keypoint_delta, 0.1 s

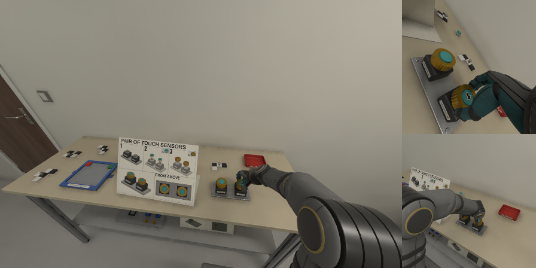R 207 586 430, 1 100 0, -23 1 97, 47, tips 13 10 104, 17 70 106, 3 69 105. Base. Camera 660, 0 55 84, 100 0 0

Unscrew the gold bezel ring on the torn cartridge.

R500499500517501527481500476t499519497i500487499m501491499 B500500500
